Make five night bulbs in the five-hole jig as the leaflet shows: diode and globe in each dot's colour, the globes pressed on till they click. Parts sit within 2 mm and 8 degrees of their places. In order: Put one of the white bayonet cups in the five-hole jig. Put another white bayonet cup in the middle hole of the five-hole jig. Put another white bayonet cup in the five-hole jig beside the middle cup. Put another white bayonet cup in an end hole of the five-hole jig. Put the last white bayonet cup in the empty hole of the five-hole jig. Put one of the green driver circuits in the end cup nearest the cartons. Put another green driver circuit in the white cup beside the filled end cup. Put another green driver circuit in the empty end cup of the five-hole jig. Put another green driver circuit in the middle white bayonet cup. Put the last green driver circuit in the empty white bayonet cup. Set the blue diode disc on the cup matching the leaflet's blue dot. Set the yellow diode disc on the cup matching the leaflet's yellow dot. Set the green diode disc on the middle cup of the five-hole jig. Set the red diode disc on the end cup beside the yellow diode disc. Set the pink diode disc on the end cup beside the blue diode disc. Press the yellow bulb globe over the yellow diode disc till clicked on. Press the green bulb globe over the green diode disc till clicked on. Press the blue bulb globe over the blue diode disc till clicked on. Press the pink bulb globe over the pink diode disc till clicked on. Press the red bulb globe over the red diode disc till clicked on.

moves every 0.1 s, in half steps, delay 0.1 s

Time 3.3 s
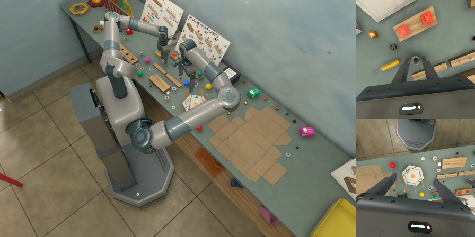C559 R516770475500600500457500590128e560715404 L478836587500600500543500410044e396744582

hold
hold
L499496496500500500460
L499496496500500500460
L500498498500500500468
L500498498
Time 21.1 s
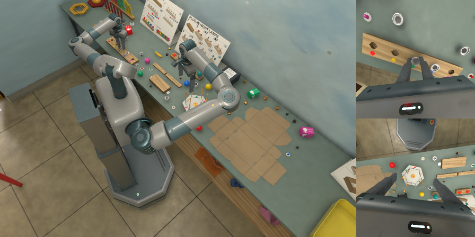C559 R516770475500600500457500590128e560715404 L391834620500600500594500465029e340769551

hold
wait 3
L497502496500500500515
hold
hold
hold
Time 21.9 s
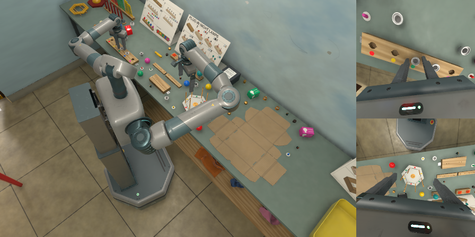C559 R516770475500600500457500590128e560715404 L391834620500600500594500465044e340769551

L500496498
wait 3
L500476498
L505454495
L528442488
L557444479e520492521
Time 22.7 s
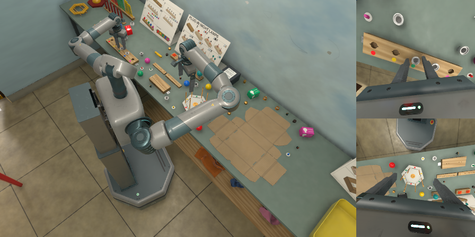C559 R516770475500600500457500590128e560715404 L391832620500600500594500465044e339768551

L584462472
L601480464
L609492461
L610496460
L609500461e549476542
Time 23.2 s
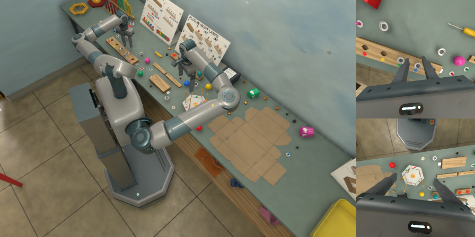C559 R516770475500600500457500590128e560715404 L408824614500600500594500465044e345765557

L601502462e553480541
L588504469
L568502475
L541502482
hold
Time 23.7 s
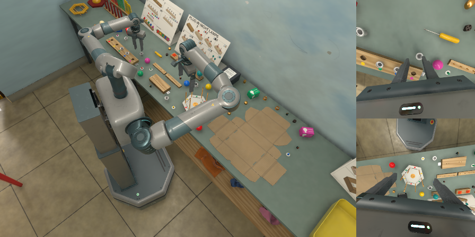C559 R516770475500600500457500590128e560715404 L429825608499600500594501465044e355760565

hold
hold
hold
hold
L500524498
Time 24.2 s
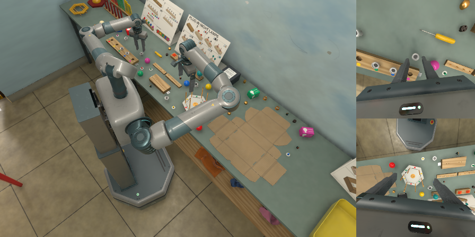C559 R516770475500600500457500590128e560715404 L431826607500600500594500465044e356760566

L500548498
L500556498
L500544500
L500528498
L500516498
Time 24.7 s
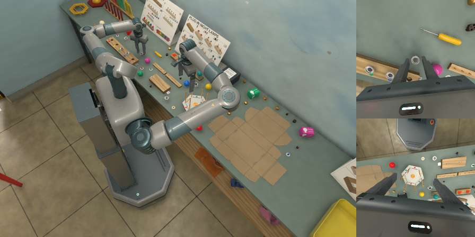C559 R516770475500600500457500590128e560715404 L432835607500600500594500465044e357759567

hold
hold
hold
L497498496500500500460
L497498496500500500460
L499496496500500500460
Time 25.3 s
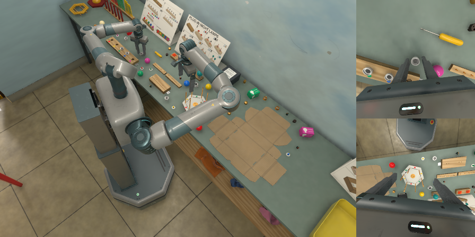C559 R516770475500600500457500590128e560715404 L432837607500600500594500465044e357759567

L500496498500500500490
L500496498500500500490
L500498498500500500490
hold
L500492498
L498484498
L498468498
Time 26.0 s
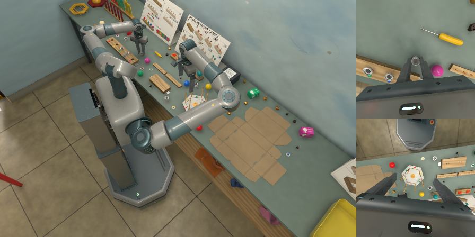C559 R516770475500600500457500590128e560715404 L431836607500600500594500465028e357759567

L499456496e498504498
L499448496e498506498
L500450498
L500462498
hold
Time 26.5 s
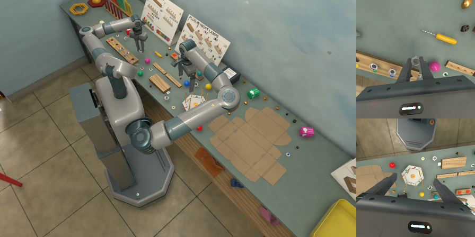C559 R516770475500600500457500590128e560715404 L431827607500600500594500465028e356760566

hold
hold
hold
L490478502502496500500
L478460510502492500500
L448458524500480500500
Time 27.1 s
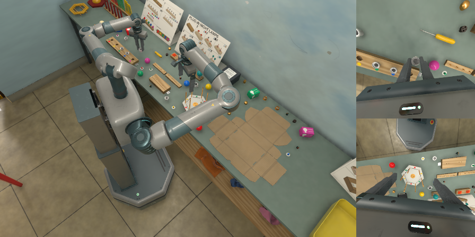C559 R516770475500600500457500590128e560715404 L431824607500600500594500466028e356759566

L418472540500470500500e471524477
L394486551500460500500
L385492557500458500500
L383496557500456502500
L381498558500456502500e475516478
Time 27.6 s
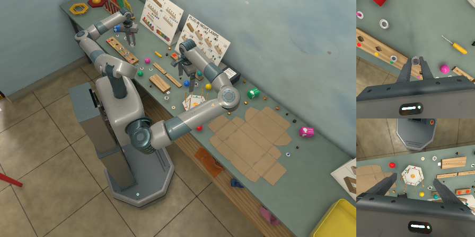C559 R516770475500600500457500590128e560715404 L412820617501600499600499490028e349764561

L381500560502456502500
L383502559502456502500
L385506557502458502500
L394510553502460502500e495502497
L420524538502470502500e500508500
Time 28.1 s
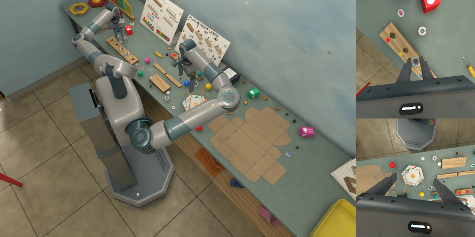C559 R516770475500600500457500590128e560715404 L387821629501600499597499522028e345766557

L450536524500480502500
L476532511
hold
L498502498502500502500
hold
